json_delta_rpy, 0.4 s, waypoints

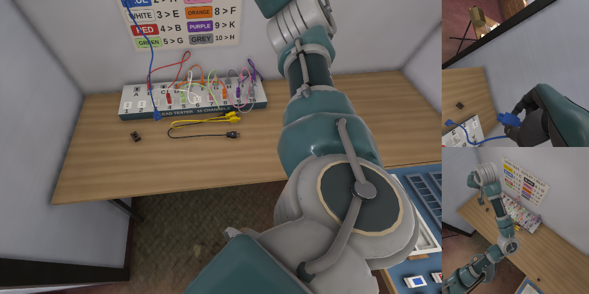R 585 -263 520, 41 -7 -91, 17 99 1, 8, tips 17 30 124, 16 61 125, 7 45 62, -10 43 55, -22 42 51. Base. Head -45 57. Camera 103 -54 693, 38 -38 -84, -71 -71 0

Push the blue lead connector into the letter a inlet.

{"arm": {"position": {"x": -0.6, "y": 0.7, "z": -3.7}, "rotation": {"roll": 0.1, "pitch": -0.1, "yaw": 0.0}, "grip": 0.00, "thumb": {"thumb_x": 0.6, "thumb_y": 14.1, "thumb_z": -4.2}, "index": {"index_x": 2.6, "index_y": -15.1, "index_z": -5.7}, "middle": {"middle_x": 0.0, "middle_y": 0.0, "middle_z": -0.2}, "ring": {"ring_x": -0.2, "ring_y": 0.4, "ring_z": 0.2}, "little": {"little_x": 0.4, "little_y": 0.0, "little_z": 0.1}}}
